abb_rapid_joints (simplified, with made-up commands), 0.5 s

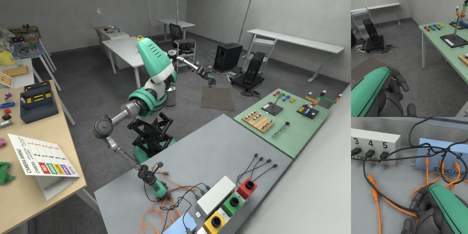R joints 69 108 -100 105 56 -5 80, 402 -533 782, 32 38 -87, 76 -65 0, 8, tips 17 30 106, 18 64 108, 7 43 74, -10 40 66, -21 39 60. L joints 60 117 -55 131 -121 55 -69, 440 470 990, 44 -20 -88, -42 -91 0, 14, tips 17 -27 107, 17 -68 108, 6 -43 74, -10 -40 66, -21 -39 59. Torso joints 213. Base. Camera 560 -865 1748, -26 69 -68, 93 38 2
T_ROB_R: MoveAbsJ [69.0,107.6,-99.8,105.3,55.7,-5.3,79.6], v10, fine, tool0;
T_ROB_R: g_MoveTo 8.0;
T_ROB_R: Set_thumb [17.3,30.3,106.2];
T_ROB_R: Set_index [17.7,63.6,107.5];
T_ROB_R: Set_middle [6.7,43.1,74.0];
T_ROB_R: Set_ring [-10.1,40.1,66.0];
T_ROB_R: Set_little [-21.3,38.7,59.9];
T_ROB_L: MoveAbsJ [60.4,116.6,-54.8,130.7,-120.9,54.5,-68.9], v10, fine, tool0;
T_ROB_L: g_MoveTo 13.5;
T_ROB_L: Set_thumb [16.7,-27.0,106.5];
T_ROB_L: Set_index [17.3,-67.9,108.2];
T_ROB_L: Set_middle [6.0,-43.2,73.8];
T_ROB_L: Set_ring [-9.8,-40.0,66.5];
T_ROB_L: Set_little [-21.5,-39.4,59.0];
Set_torso [213.0];
Set_base [0.0,0.0,0.0];

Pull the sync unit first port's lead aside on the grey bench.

T_ROB_R: MoveAbsJ [69.3,107.4,-100.2,105.1,55.5,-5.2,79.7], v10, fine, tool0;
T_ROB_R: g_MoveTo 1.4;
T_ROB_R: Set_thumb [17.3,35.3,106.2];
T_ROB_R: Set_index [17.7,58.6,107.5];
T_ROB_R: Set_middle [6.6,43.1,73.6];
T_ROB_R: Set_ring [-10.2,40.3,65.5];
T_ROB_R: Set_little [-20.9,38.6,60.0];
T_ROB_L: MoveAbsJ [60.4,116.5,-54.8,130.7,-120.9,54.6,-68.9], v10, fine, tool0;
T_ROB_L: Set_thumb [16.8,-27.1,106.5];
T_ROB_L: Set_index [17.1,-68.1,108.2];
T_ROB_L: Set_middle [6.0,-43.2,74.0];
T_ROB_L: Set_ring [-9.8,-39.9,66.4];
T_ROB_L: Set_little [-21.5,-39.4,58.8];
Set_base [-0.1,0.1,0.0];
